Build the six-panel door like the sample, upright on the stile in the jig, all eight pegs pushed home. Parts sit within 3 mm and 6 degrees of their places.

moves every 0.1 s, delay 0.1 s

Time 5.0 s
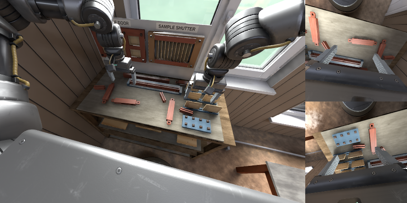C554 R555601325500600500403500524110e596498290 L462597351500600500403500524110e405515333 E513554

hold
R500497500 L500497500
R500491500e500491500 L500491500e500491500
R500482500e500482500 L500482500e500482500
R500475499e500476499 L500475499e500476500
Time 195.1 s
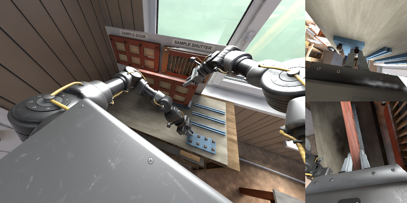C555 R552622370454587518538501593022e580546289 L564666303566570473538499593013e469593356 E534554

R500505499 L480486520514505499500e487477513
R500507500 L478494523517507500500
R500508500 L480499522518507500500
L480502522519508501500
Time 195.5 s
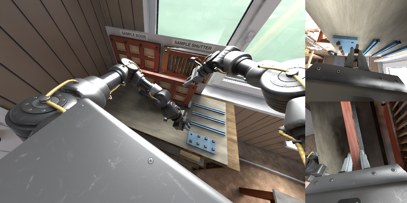C555 R552623371454587518538500593022e581546290 L557661312565574483545481587013e464585361 E534554

L481503521518508501500
L481503522518508502500
L481503521518508503500
L482503522518508503500e494489504
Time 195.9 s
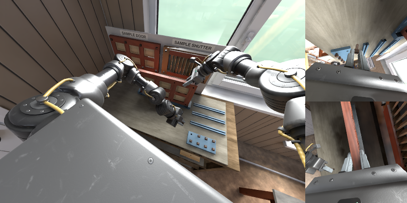C555 R552623371454587519538500593022e581546290 L548661320562578496555460574013e459582363 E534554

L482504521518508504500
L482504522517508504500
L481504522517508505500
L481504522517508506500
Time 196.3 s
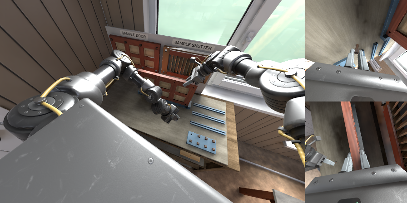C555 R552622371454587519538500593022e580546290 L540663329559581509565447554013e455578364 E534554

L481504522517508506500
L481505522517509507500e495493502
L482505521516509507500e495493502
L482505521516508508500e497494502
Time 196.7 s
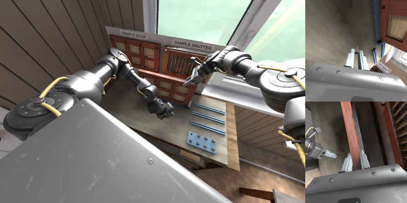C555 R552622371454587519538500593022e581546290 L533664337554581521574442534013e453576365 E534554

L481505522516508508500e491500500
L482504522516508509500e487506499
L482504523515509509500e487503499
L482505523515509510500e490501500
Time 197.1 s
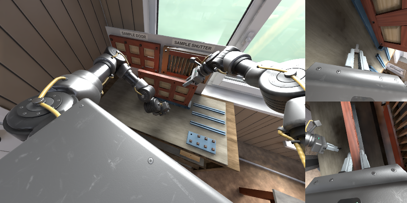C555 R552623371454587519538500593022e581546290 L525666346548581534583446511013e450576365 E534554

L482505522515508510500e489505498
L482505522515508511500e491505498
L482504523514508511500e494500499
L483505523514508512500e492503499
